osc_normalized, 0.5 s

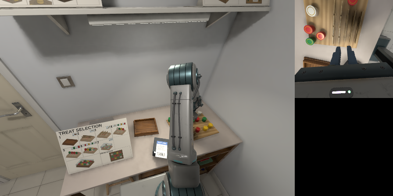R 457 -285 173, 0 -1 -100, -97 -26 0, 16. Base. Head -14 40. Camera 6 129 855, 74 -19 -64, -24 -97 0

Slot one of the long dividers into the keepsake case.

[0.271, -0.009, -0.402, 0.005, 0.002, -0.291, 0.70, 0.000, 0.000, 0.000, 0.000, 0.000]
